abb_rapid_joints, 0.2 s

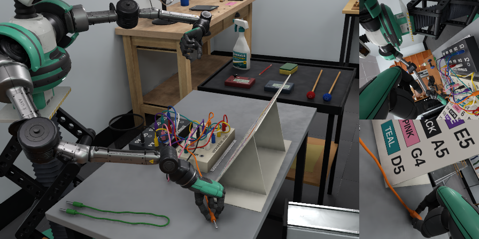R joints 40 49 -42 65 55 -41 -13, 597 -424 815, 5 -20 -98, 96 27 0, 1, tips 14 36 124, 16 59 125, 7 45 63, -10 42 57, -22 42 51. L joints 95 30 -120 30 0 110 -6, 563 202 1074, 26 -86 -43, 95 30 -1, 8, tips 15 -30 124, 15 -63 125, 6 -43 74, -10 -40 66, -22 -39 59. Torso joints 314. Base. Camera 581 -1249 1550, -6 89 -46, 100 3 -7
T_ROB_R: MoveAbsJ [40.3,49.0,-42.2,65.2,55.4,-41.1,-12.5], vmax, fine, tool0;
T_ROB_R: g_MoveTo 1.2;
T_ROB_R: Set_thumb [14.4,35.9,123.8];
T_ROB_R: Set_index [15.7,59.1,125.2];
T_ROB_R: Set_middle [6.5,44.9,63.2];
T_ROB_R: Set_ring [-9.7,41.7,56.5];
T_ROB_R: Set_little [-21.9,41.7,51.2];
T_ROB_L: MoveAbsJ [95.2,30.1,-120.5,29.5,0.3,109.9,-5.6], vmax, fine, tool0;
T_ROB_L: g_MoveTo 8.4;
T_ROB_L: Set_thumb [15.3,-29.9,124.1];
T_ROB_L: Set_index [15.2,-63.3,125.4];
T_ROB_L: Set_middle [6.3,-43.3,74.1];
T_ROB_L: Set_ring [-9.9,-40.4,65.8];
T_ROB_L: Set_little [-21.5,-38.8,59.4];
Set_torso [314.4];
Set_base [0.0,0.0,0.0];

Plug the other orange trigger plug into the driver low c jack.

T_ROB_R: MoveAbsJ [40.5,49.8,-41.9,66.8,55.4,-42.5,-11.8], vmax, fine, tool0;
T_ROB_R: g_MoveTo 0.1;
T_ROB_R: Set_thumb [16.4,45.9,120.8];
T_ROB_R: Set_index [17.8,47.2,121.3];
T_ROB_R: Set_middle [6.5,44.4,63.3];
T_ROB_R: Set_ring [-10.2,42.2,56.0];
T_ROB_R: Set_little [-21.3,41.0,51.8];
T_ROB_L: MoveAbsJ [95.2,30.3,-120.5,29.8,0.3,109.8,-5.6], vmax, fine, tool0;
T_ROB_L: g_MoveTo 8.5;
T_ROB_L: Set_thumb [15.1,-29.4,124.5];
T_ROB_L: Set_index [15.2,-63.1,125.9];
T_ROB_L: Set_middle [6.2,-43.4,74.0];
T_ROB_L: Set_ring [-9.9,-40.3,65.2];
T_ROB_L: Set_little [-21.0,-39.5,58.8];
Set_base [0.1,-0.1,0.0];
